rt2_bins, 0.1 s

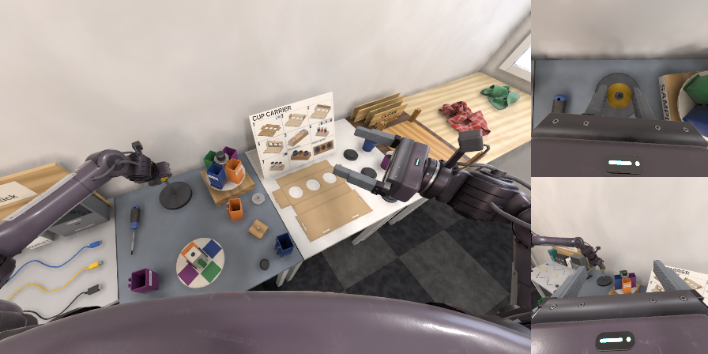R 401 -175 495, 55 83 -7, 83 -55 4, 110. L 589 401 156, 48 17 -86, 33 -95 0, 41. Base. Camera 127 0 791, 58 -1 -81, -1 -100 0

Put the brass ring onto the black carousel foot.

0 128 128 128 128 128 128 0 128 128 127 128 128 128 189 128 128 128
